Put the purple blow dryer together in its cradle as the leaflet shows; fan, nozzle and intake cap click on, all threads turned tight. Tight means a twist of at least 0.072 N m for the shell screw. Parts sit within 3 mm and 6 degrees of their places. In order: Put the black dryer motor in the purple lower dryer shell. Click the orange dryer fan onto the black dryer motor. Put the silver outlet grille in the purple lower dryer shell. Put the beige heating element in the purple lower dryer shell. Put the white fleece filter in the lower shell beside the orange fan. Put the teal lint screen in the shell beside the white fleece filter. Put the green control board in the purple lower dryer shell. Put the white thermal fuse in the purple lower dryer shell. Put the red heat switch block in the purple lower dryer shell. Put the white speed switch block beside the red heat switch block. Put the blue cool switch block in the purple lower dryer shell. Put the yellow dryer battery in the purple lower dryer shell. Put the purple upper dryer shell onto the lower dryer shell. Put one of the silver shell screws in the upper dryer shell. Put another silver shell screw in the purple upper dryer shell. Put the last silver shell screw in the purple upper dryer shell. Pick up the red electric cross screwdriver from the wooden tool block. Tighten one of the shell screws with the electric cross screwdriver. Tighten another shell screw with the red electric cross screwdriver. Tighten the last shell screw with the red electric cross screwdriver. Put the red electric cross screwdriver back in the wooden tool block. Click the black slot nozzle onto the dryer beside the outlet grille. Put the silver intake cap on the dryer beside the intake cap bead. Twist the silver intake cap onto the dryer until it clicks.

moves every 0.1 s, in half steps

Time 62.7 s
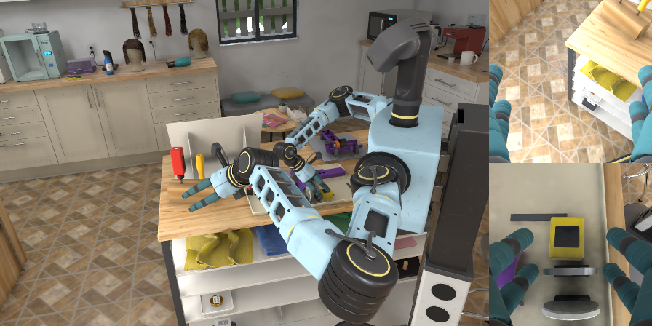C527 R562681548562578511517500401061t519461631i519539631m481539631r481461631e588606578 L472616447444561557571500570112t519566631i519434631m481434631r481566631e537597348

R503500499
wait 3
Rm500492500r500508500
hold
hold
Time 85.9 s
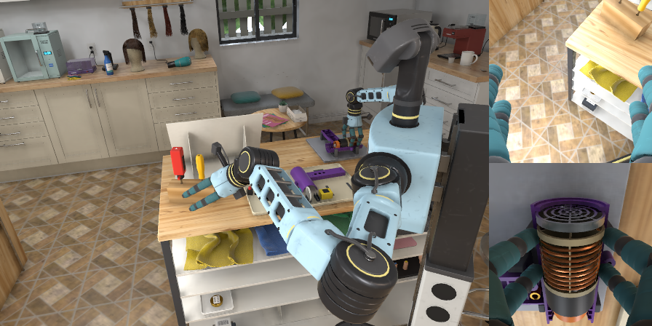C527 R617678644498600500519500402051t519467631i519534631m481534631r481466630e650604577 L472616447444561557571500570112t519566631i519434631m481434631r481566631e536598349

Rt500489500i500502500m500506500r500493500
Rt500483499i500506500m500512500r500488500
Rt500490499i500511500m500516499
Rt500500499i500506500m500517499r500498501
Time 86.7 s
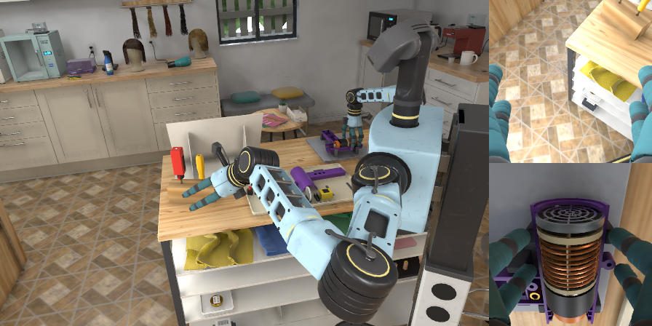C527 R617678644498600500519500402065t519458631i519540631m481548631r481459631e650604577 L472616447444561557571500570112t519566631i519434631m481434631r481566631e536598349

hold
Rt500501500m500493500
Rm500492500
Rm500491499
Rm500490499
Rm500489499
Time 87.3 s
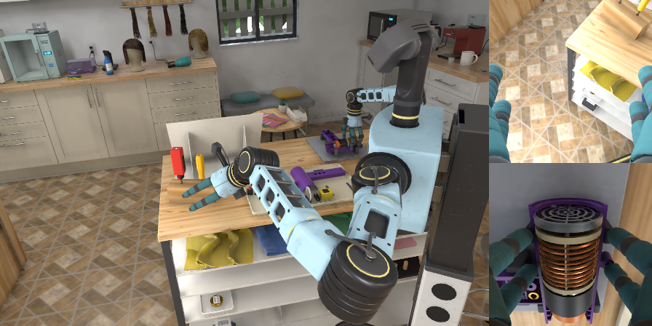C527 R617678644498600500520500402063t519460631i519540631m481541631r481460631e650604577 L472616447444561557571500570112t519566631i519434631m481434631r481566631e536598348

R502488501t500502499i500497499m500496500r500504500
R502466501t500506499i500491499m500491500r500510500
R489450481499500497500t500501500i500500499m500501500r500500501
R468446448501500489500t500498500i500503500m500503500r500497500e531504482 Le498500499
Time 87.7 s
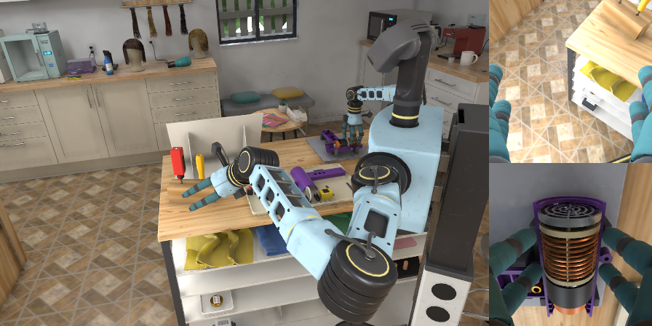C527 R617674644499600500519500402055t519464631i519535631m481535631r481465631e651603577 L472616447444561557571500570112t519566631i519434631m481434631r481566631e536598348

R445454414504500484500
R428468387505500478500
R416482370504500475500
R411490362505500473500
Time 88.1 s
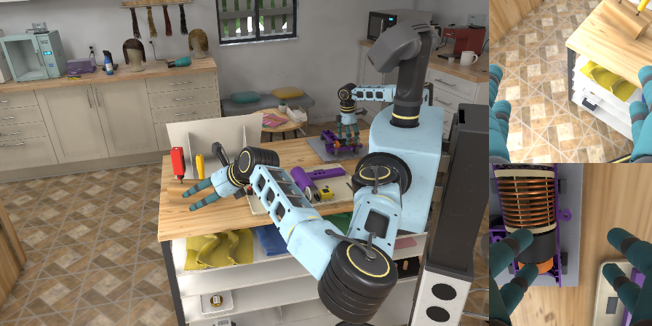C527 R607669629509600502519501402063t519460631i519539631m481539631r481461631e656604574 L472616447444561557571500570112t519566631i519434631m481434631r481566631e536598349

R410494360503502472500
R411494358503502472500
R411494358503502472500
R409494357503500472500
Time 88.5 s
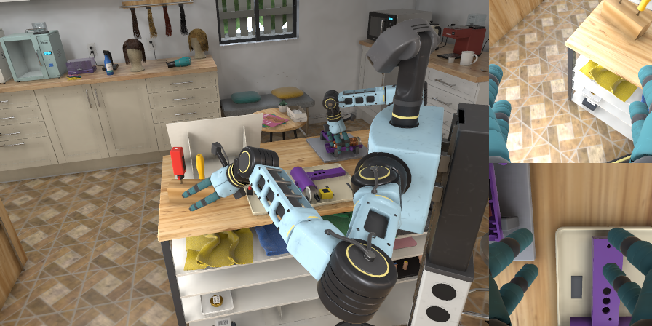C527 R593667607524597505518501402063t519460631i519539631m481539631r481460631e650603577 L472616447444561557571500570112t519566631i519434631m481434631r481566631e536598349

R409494357503500472500
R410494355503500472500e374494541 Le502500501
R412496356504500471500
R411494358504500471500
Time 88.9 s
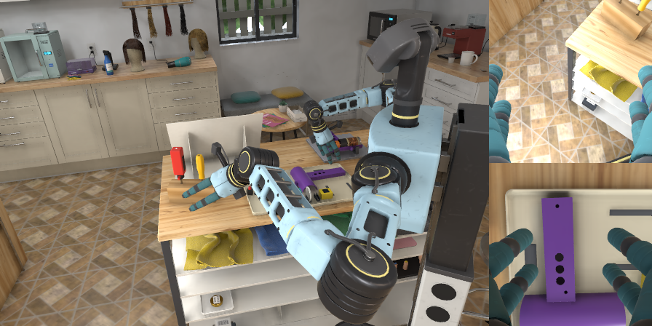C527 R578667584539592508519500402063t519460631i519539631m481539631r481460631e632602584 L472616447444561557571500570112t519566631i519434631m481434631r481566631e536598348

R411494358504502471500
R411496358503502472500e320496491
R411496358503500472500e314478468 Le500500500
R413498359503500472500e313458445
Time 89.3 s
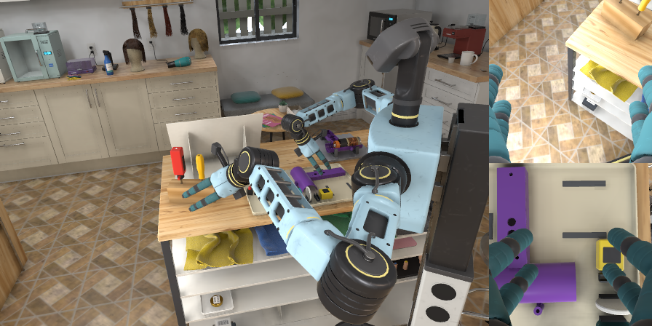C527 R564666562553584510518500402063t519460631i519539631m481539631r481460631e604601584 L472616447444561557571500570112t519566631i519434631m481434631r481566631e537598348

R428510382503500477500e340468439 Le499498502
R452532419503502486500
R475540456
hold
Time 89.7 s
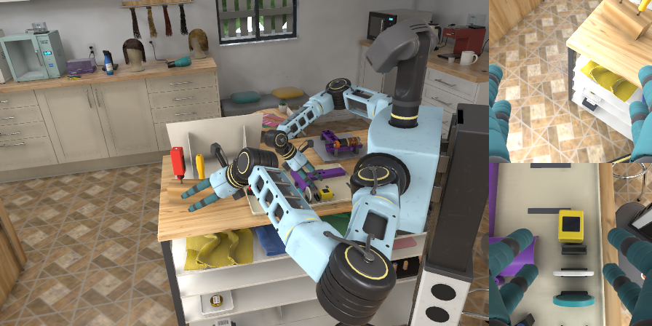C527 R554669547562578511518500402063t519460631i519539631m481539631r481460631e583599575 L472617446444561557571500570112t519566631i519434631m481434631r481566631e537598348

R501518494
hold
R502502501500500500500
hold
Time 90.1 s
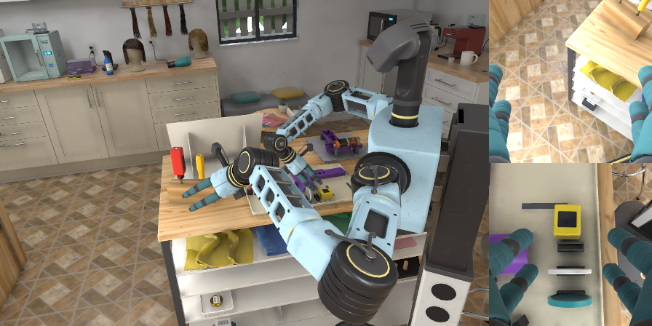C527 R554671546562578511518500402063t519460631i519539631m481539631r481460631e582600575 L472616447444561557571500570112t519566631i519434631m481434631r481566631e537597348

hold
R502514501
R502530501
R502544501
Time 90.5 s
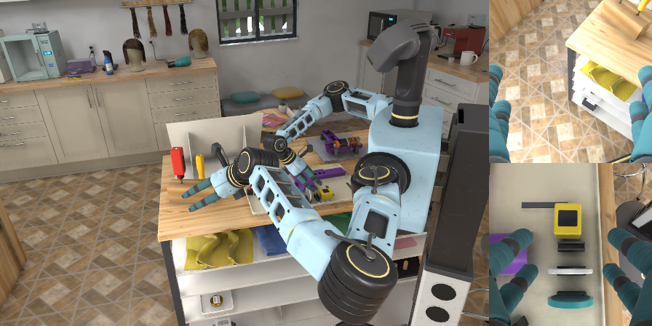C527 R554673546562578511518500402063t519460631i519539631m481539631r481460631e581600575 L472616447444561557571500570112t519566631i519434631m481434631r481566631e537597348

R502548501500500500500
R502540501
R503532499
hold
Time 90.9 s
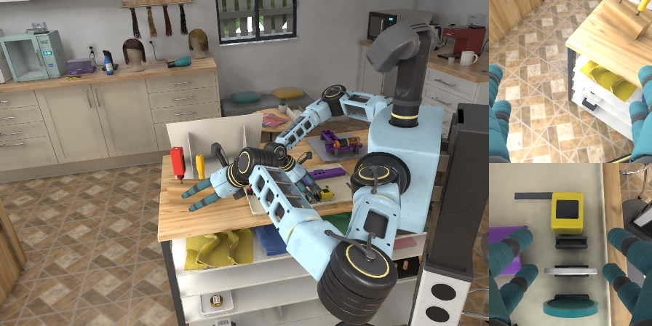C527 R553680546562577511518500402063t519460631i519539631m481539631r481460631e580604574 L472616447444561557571500570112t519566631i519434631m481434631r481566631e537597348

R503508499500500500500
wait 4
R502500501
R504500502
hold
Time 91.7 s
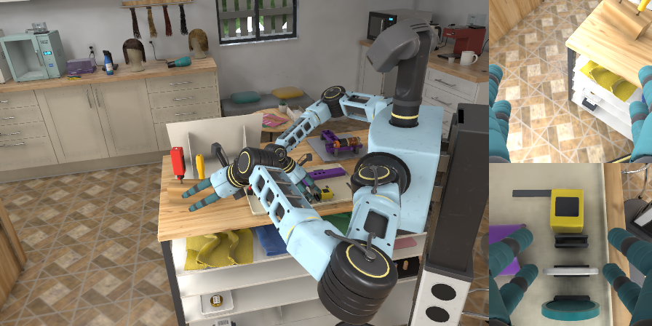C527 R554681546562577511518500402063t519460631i519539631m481539631r481460631e580605573 L472616447444561557571500570112t519566631i519434631m481434631r481566631e537597348

R504500502
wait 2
Rm500492500r500508500
hold
Rr500507500
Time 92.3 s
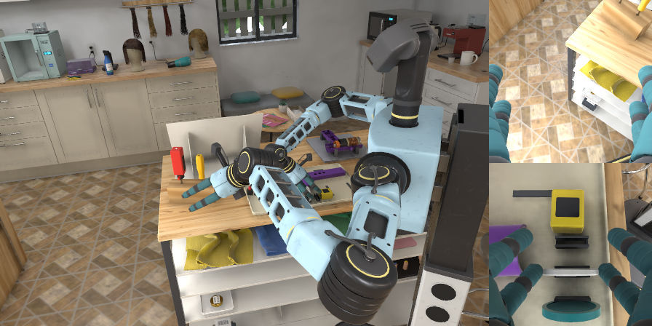C527 R554681547562577511518500402063t519460631i519539631m481534631r481466631e580605573 L472616447444561557571500570112t519566631i519434631m481434631r481566631e537597348

Rm500496500r500504500
Rm500493500r500506500
Rm500491499r500509499
Rm500489499r500511499
Rm500487498r500513499
Rm500485497r500515498
Rm500483497r500516498
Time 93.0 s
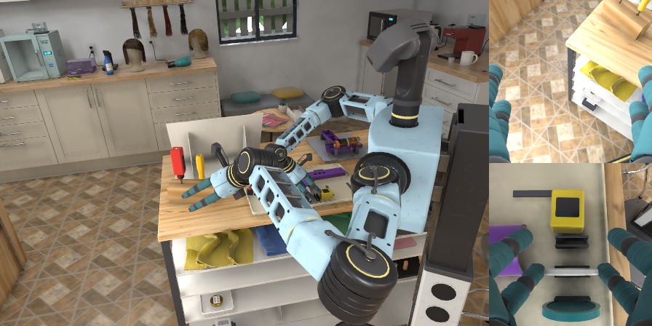C527 R554681547562577511518500402063t519460631i519539631m481533631r481467632e580605573 L472616447444561557571500570112t519566631i519434631m481434631r481566631e537597348

hold
hold
R502494501
R502488501
R504476502
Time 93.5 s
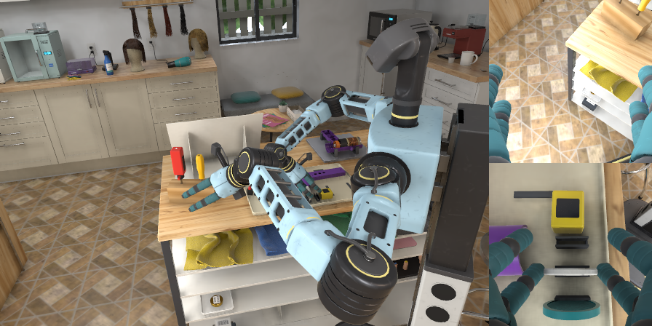C527 R554680547562577511518500402063t519460631i519539631m481533631r481467632e580604573 L472616447444561557571500570112t519566631i519434631m481434631r481566631e537597348

R504464500
R504456500
R502452501
R502464501
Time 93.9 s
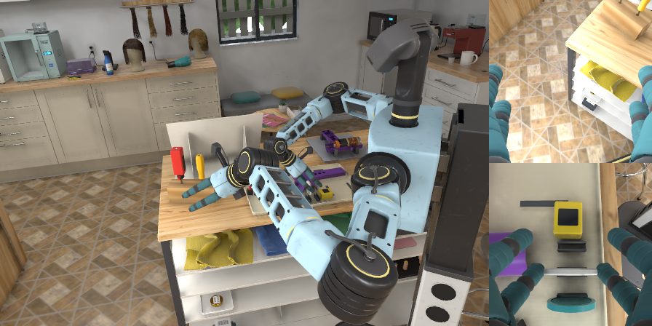C527 R554673547562578511518500402063t519460631i519539631m481533631r481467632e581601575 L472616447444561557571500570112t519566631i519434631m481434631r481566631e537597348

hold
hold
hold
hold
R523490543
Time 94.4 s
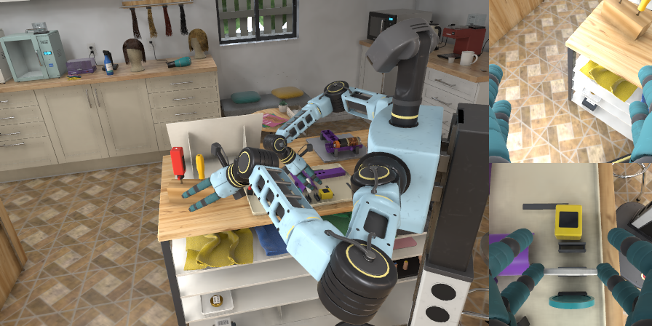C527 R554672547562577511518500402063t519460631i519539631m481533631r481467632e582600575 L472616447444561557571500570112t519566631i519434631m481434631r481566631e537597348

R542482589
R560474625
R567472637
R569472641e598480532
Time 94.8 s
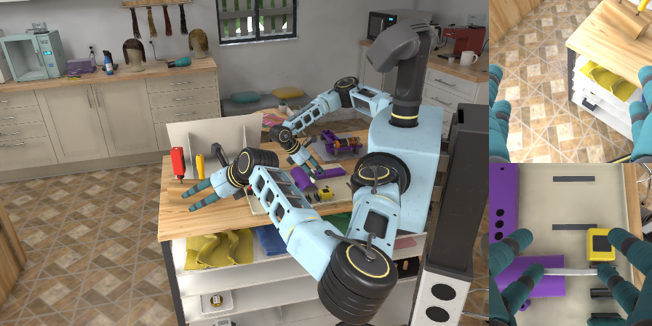C527 R561669563562578510517499402063t519460631i519539631m481533631r481467632e594598581 L472616447444561557571500570112t519566631i519434631m481434631r481566631e537597348

R567472642
R567470642
R567470642
R569472641503498499500
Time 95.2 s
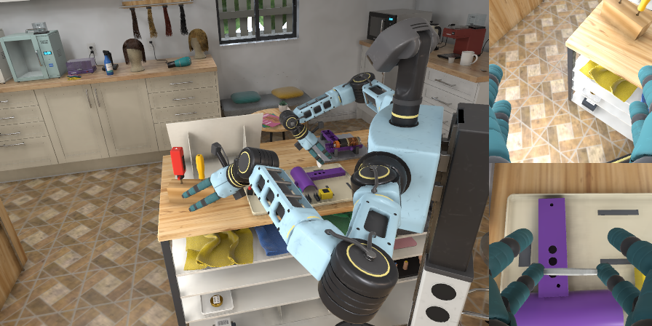C527 R571664586562578510517499402063t519460631i519539631m481532631r481467632e609596584 L472616447444561557571500570112t519566631i519434631m481434631r481566631e537597348

R569472641
R567470642
R567470642
R567470642
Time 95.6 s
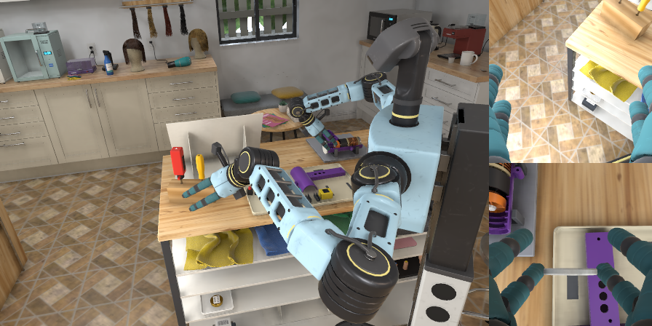C527 R582660608562578510518499402063t519460631i519539631m481532631r481467632e619596585 L472616447444561557571500570112t519566631i519434631m481434631r481566631e537597348

R569470641503496499500
R568472640e504496500
R566478635e491494500
R553504608503498499500e480498499
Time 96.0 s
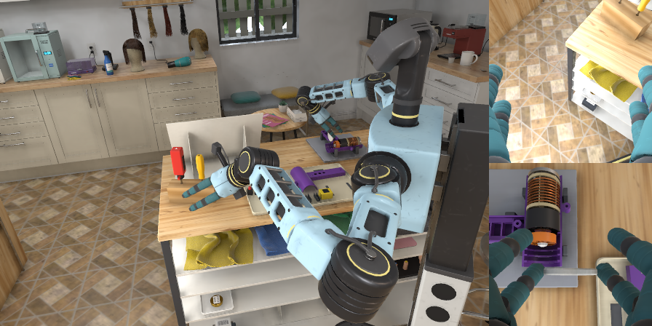C527 R592656631562578510518499402063t519460631i519540631m481532631r481467632e621596585 L472616447444561557571500570112t519566631i519434631m481434631r481566631e537597348

R536532575
R519558541
R511570519
R504568506
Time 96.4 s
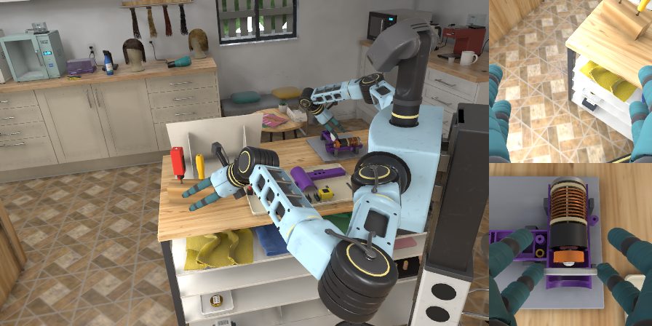C527 R597663641562577511518499402063t519460631i519539631m481532631r481467632e617598585 L472616447444561557571500570112t519566631i519434631m481434631r481566631e537597348

R502558501
R501538498
hold
hold
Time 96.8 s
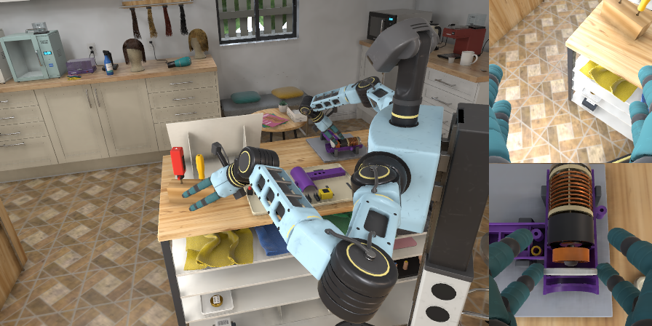C527 R597671641562577512519500402063t519460631i519539631m481532631r481467632e615601585 L472616447444561557571500570112t519566631i519434631m481434631r481566631e537597348

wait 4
R501498498
hold
hold
R499500497
R497502496
R497504496
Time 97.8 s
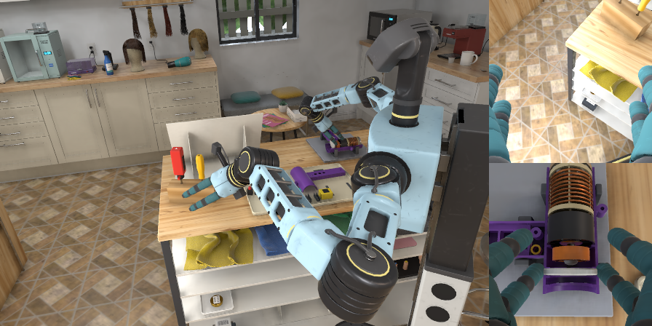C527 R597671641562578512519500402063t519460631i519539631m481532631r481467632e615601585 L472616447444561557571500570112t519566631i519434631m481434631r481566631e537597348

R499504497
R501504498
R501504498
hold
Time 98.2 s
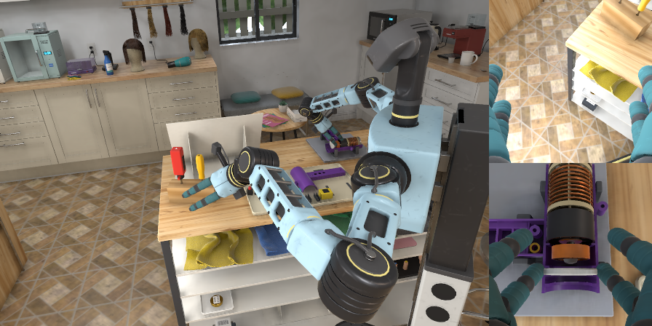C527 R596672641562577512519500402063t519460631i519539631m481532631r481467632e614601585 L472616447444561557571500570112t519566631i519434631m481434631r481566631e537597348

hold
hold
hold
R504502497
R504506497
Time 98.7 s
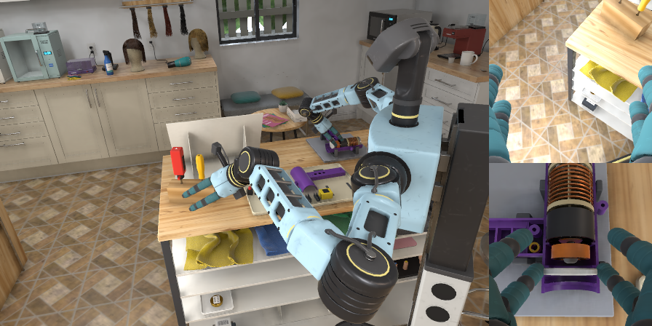C527 R596672641562577512519500402063t519460631i519539631m481532631r481467632e614601585 L472616447444561557571500570112t519566631i519434631m481434631r481566631e537597348

R503510499
R501510498
R501512498500498500500
R501510498
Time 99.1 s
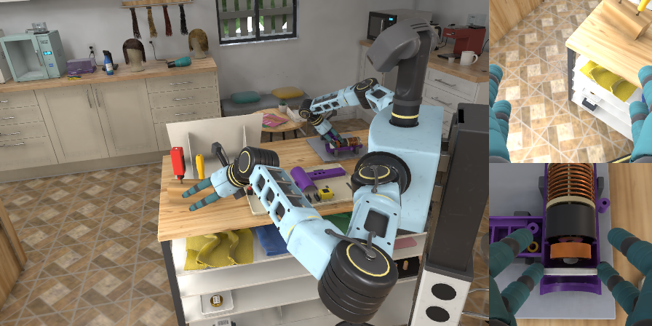C527 R596674641562577512519500402063t519460631i519539631m481532631r481467632e614602585 L472616447444561557571500570112t519566631i519434631m481434631r481566631e537597348

R501508498
hold
hold
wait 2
Rm500512500r500490500
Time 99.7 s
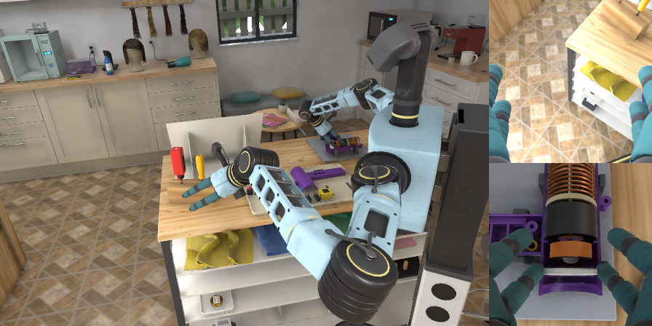C527 R596675641562577512520500402063t519460631i519539631m481532631r481467632e613603585 L472616447444561557571500570112t519566631i519434631m481434631r481566631e537597348

Rm500517499r500485499
Rm500518499r500483499
Rm500507499r500492499
Rm500497500r500503500
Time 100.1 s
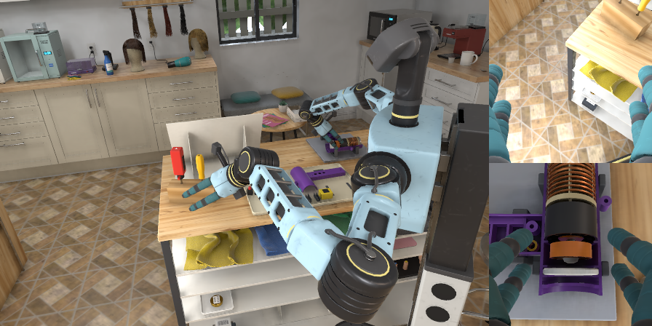C527 R596675641562577512520500402063t519460631i519539631m481548631r481453631e613603585 L472616447444561557571500570112t519566631i519434631m481434631r481566631e537597348

Rm500493500r500507500
Rm500493500
hold
Rr500502500
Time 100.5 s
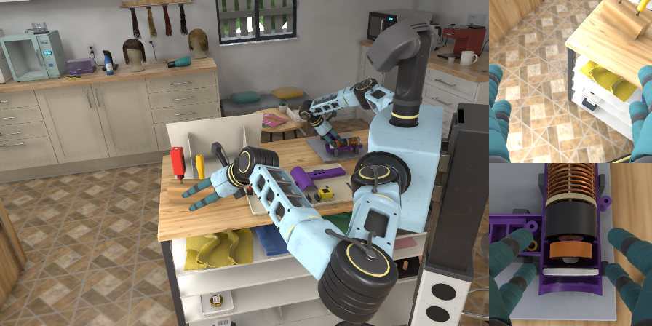C527 R596675641562577512520500402063t519460631i519539631m481541631r481459631e613603585 L472616447444561557571500570112t519566631i519434631m481434631r481566631e537597348

hold
hold
R501474498m500499500
R497452492
R481442459
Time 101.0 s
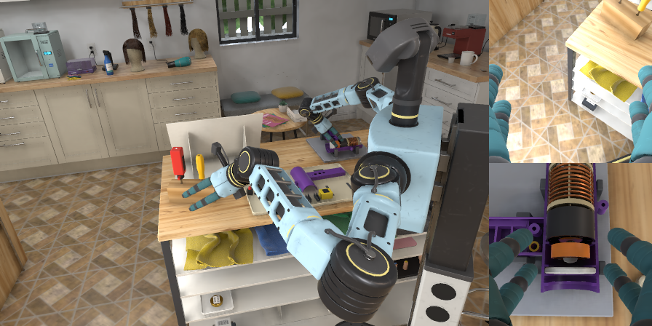C527 R596671640562578512520500402063t519460631i519539631m481540631r481460631e614602585 L472616447444561557571500570112t519566631i519434631m481434631r481566631e537597348

R460452419
R441468382
R429482362
R423490353
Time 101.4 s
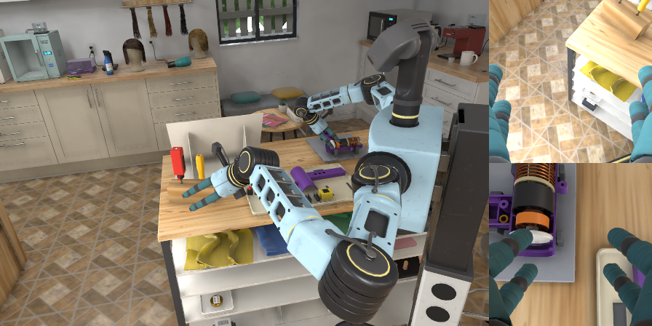C527 R586666623562578513520501402063t519460631i519540631m481540631r481460631e619599585 L472616447444561557571500570112t519566631i519434631m481434631r481566631e537597348

R423494348
R422496345
R424498346
R424498346
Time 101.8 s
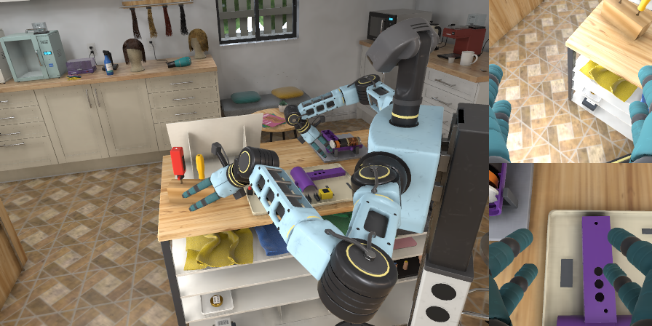C527 R573666599562577514520501402063t519460631i519540631m481540631r481460631e613598585 L472616447444561557571500570112t519566631i519434631m481434631r481566631e537597348

R422498345497502501500
R423498344e404490480
R422498345e397484472
R422498345497504501500e393482463
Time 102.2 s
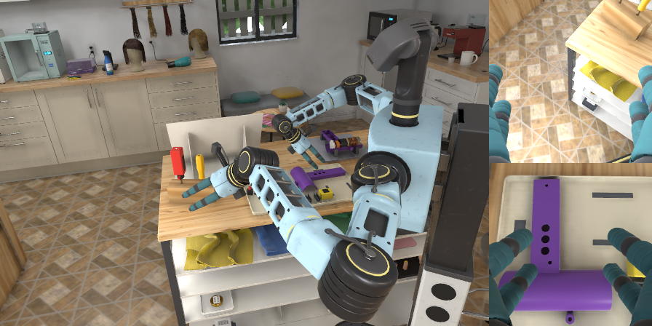C527 R561665574562578513520501402063t519460631i519540631m481540631r481460631e599597582 L472616447444561557571500570112t519566631i519434631m481434631r481566631e537597348

R424498346e386480451 Le497500501
R424498346e386484442
R428502355
R446524389
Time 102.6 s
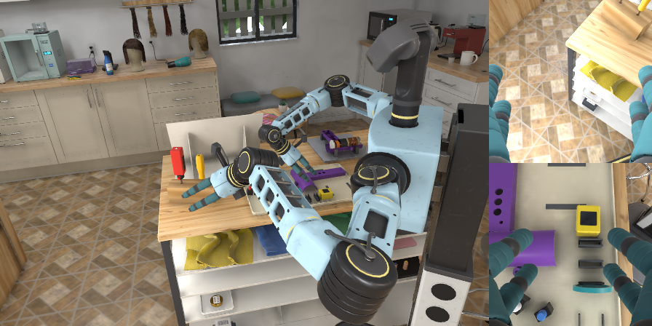C527 R548665551562578513519501402063t519460631i519539631m481540631r481460631e581595574 L472616447444561557571500570112t519566631i519434631m481434631r481566631e537597348

R468542430
R488542467
hold
hold
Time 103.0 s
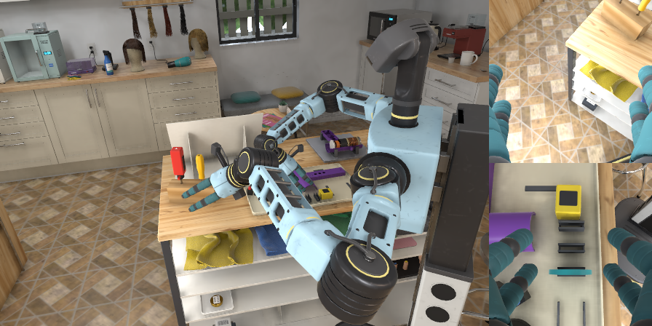C527 R545671545562578512519500402063t519460631i519539631m481540631r481460631e574598569 L472616447444561557571500570112t519566631i519434631m481434631r481566631e537597348

hold
hold
R501500498
R501508498
R500522500500502500500
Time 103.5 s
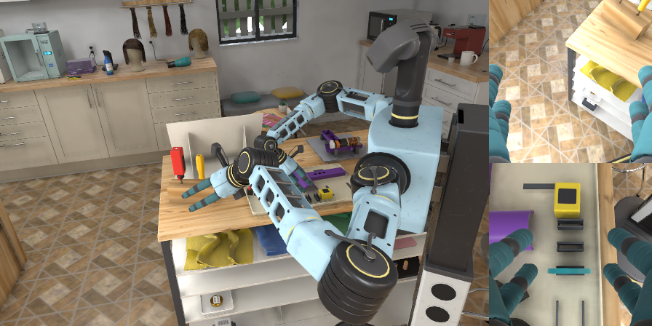C527 R545672544562578511519500402063t519460631i519539631m481540631r481460631e574598569 L472616447444561557571500570112t519566631i519434631m481434631r481566631e537597348

R502538501
R502546501
R502546501
R503538499
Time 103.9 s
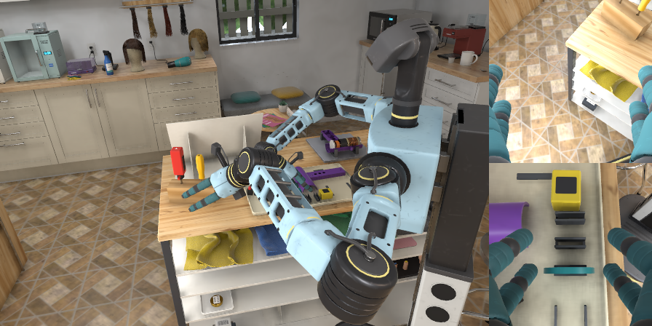C527 R545679545562577511518500402063t519460631i519539631m481540631r481460631e573602568 L472616447444561557571500570112t519566631i519434631m481434631r481566631e537597348

R502526501
R502514501501500503500
hold
hold
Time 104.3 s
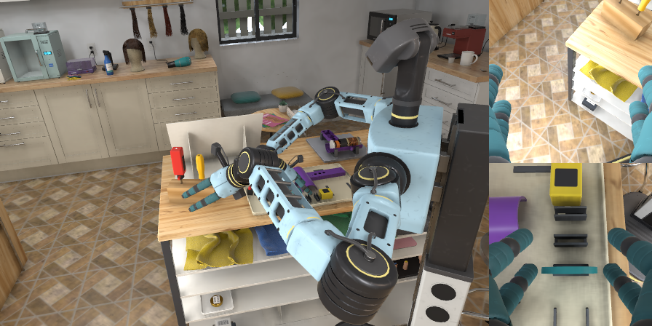C527 R545681545562578511518500402063t519460631i519539631m481540631r481460631e572603568 L472616447444561557571500570112t519566631i519434631m481434631r481566631e537597348

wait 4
R504500502
hold
hold
Rm500492500r500509499
hold
hold
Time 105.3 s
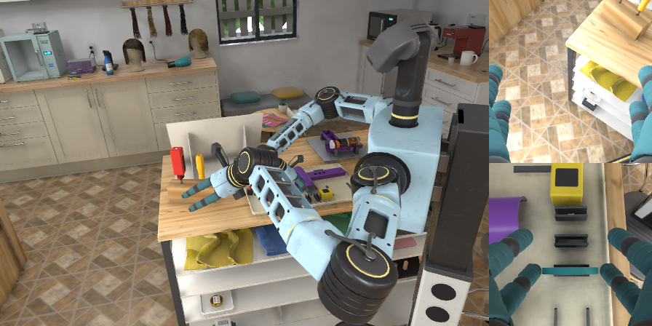C527 R545681545561578511518500402063t519460631i519539631m481535631r481465631e573603568 L472616447444561557571500570112t519566631i519434631m481434631r481566631e537597348

Rm500496500r500504500
Rm500493500r500506500
Rm500490500r500509500
Rm500488499r500511500
Rm500486499r500513500
Rm500485498r500515499
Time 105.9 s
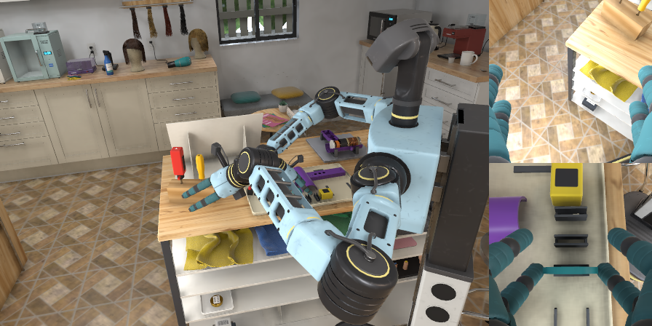C527 R545681545561578511518500402063t519460631i519539631m481533632r481466632e573603568 L472616447444561557571500570112t519566631i519434631m481434631r481566631e537597348

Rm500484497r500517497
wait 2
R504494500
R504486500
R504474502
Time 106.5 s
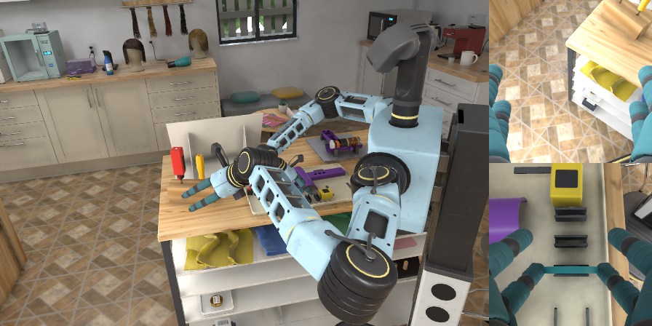C527 R545681545561578511518500402063t519460631i519539631m481533632r481467632e573603568 L472616447444561557571500570112t519566631i519434631m481434631r481566631e537597348

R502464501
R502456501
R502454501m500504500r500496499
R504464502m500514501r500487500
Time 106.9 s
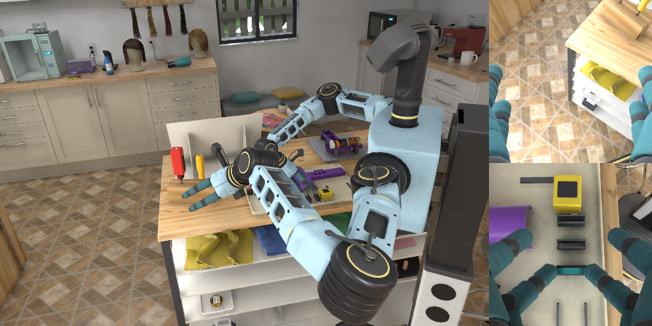C527 R545674545561578511518500402063t519460631i519539631m481521630r481479630e574600569 L472616447444561557571500570112t519566631i519434631m481434631r481566631e537597348

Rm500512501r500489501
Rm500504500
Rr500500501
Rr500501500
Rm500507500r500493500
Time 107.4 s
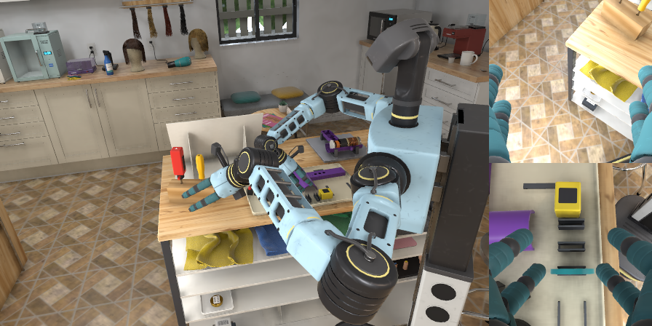C527 R545672545561578511518500402063t519460631i519539631m481532631r481468631e575599570 L472616447444561557571500570112t519566631i519434631m481434631r481566631e537597348

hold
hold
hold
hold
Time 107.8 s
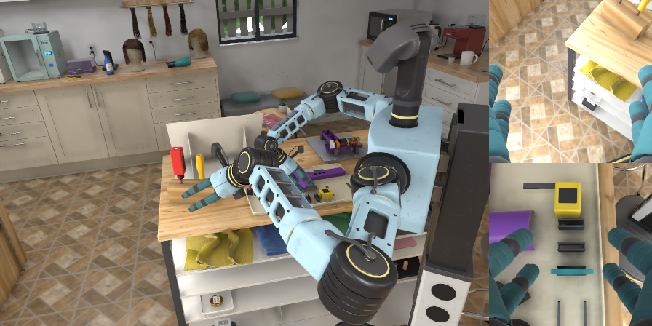C527 R545672545561578511518500402063t519460631i519539631m481539631r481461631e575599570 L472616447444561557571500570112t519566631i519434631m481434631r481566631e537597348

R503514499501500498500
R502528496500500496500
R502540496
R501544498
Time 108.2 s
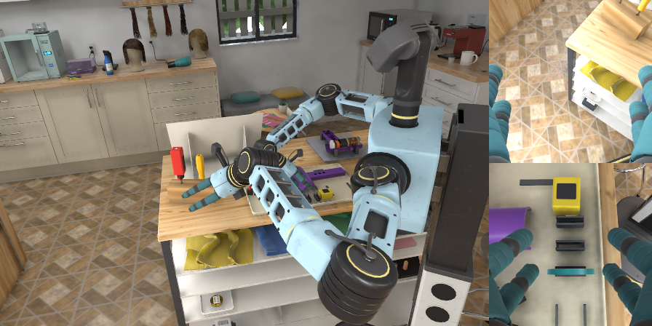C527 R545676544563577511518500402063t519460631i519539631m481539631r481461631e573601568 L472616447444561557571500570112t519566631i519434631m481434631r481566631e537597348

R503540499
R503530499
R504518500
hold
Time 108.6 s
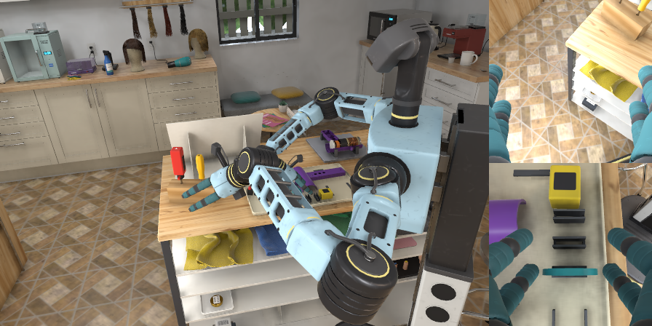C527 R545681544563577511518500402063t519460631i519539631m481539631r481461631e572604567 L472616447444561557571500570112t519566631i519434631m481434631r481566631e537597348

hold
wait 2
Rm500492500r500508500
hold
hold
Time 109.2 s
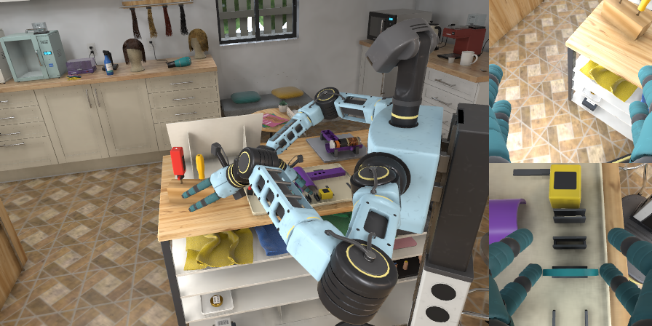C527 R545681544563577511518500402063t519460631i519539631m481535631r481466631e572604568 L472616447444561557571500570112t519566631i519434631m481434631r481566631e537597348

Rm500496500r500504500
Rm500494500r500506499
Rm500492500r500508499
Rm500490500r500511499
Rm500488499r500512499
